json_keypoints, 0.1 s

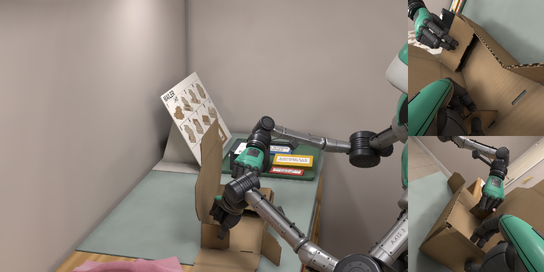R 555 -107 60, 16 32 -93, -3 95 32, 29, tips 16 29 124, 24 73 125, 6 73 125, -10 40 63, -21 39 57. L 577 113 35, 43 4 -90, -7 100 0, 0, tips 17 -36 106, 19 -50 107, 6 -45 62, -10 -43 56, -22 -42 51. Base. Camera 241 1416 736, 26 -91 -31, -96 -27 -1
{"right": {"points": [534.9, -145.8, 172.2, 555.3, -130.5, 52.5, 554.0, -84.5, 68.0], "thumb": [15.6, 29.4, 123.6], "index": [23.9, 73.4, 125.2], "middle": [6.4, 72.5, 125.0], "ring": [-9.6, 40.5, 63.0], "little": [-20.9, 39.1, 57.0]}, "left": {"points": [525.7, 108.5, 143.6, 576.2, 122.8, 35.2, 577.7, 102.8, 35.1], "thumb": [17.2, -36.1, 105.5], "index": [19.4, -50.4, 107.2], "middle": [6.4, -44.7, 62.5], "ring": [-10.3, -42.7, 56.0], "little": [-21.9, -41.7, 50.6]}, "base": [0.0, 0.0, 0.000]}

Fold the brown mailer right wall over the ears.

{"right": {"points": [535.7, -146.0, 158.3, 556.0, -131.1, 38.8, 555.2, -88.2, 52.5], "thumb": [16.0, 29.3, 123.5], "index": [23.2, 68.9, 124.4], "middle": [6.4, 70.7, 124.0], "ring": [-9.7, 40.9, 63.6], "little": [-21.1, 39.1, 57.5]}, "left": {"points": [528.6, 108.1, 137.3, 578.5, 122.6, 28.7, 579.9, 102.6, 28.5], "thumb": [20.8, -57.5, 92.0], "index": [23.7, -32.4, 93.3], "middle": [6.4, -44.7, 62.6], "ring": [-10.4, -42.9, 56.0], "little": [-21.5, -41.7, 50.5]}}
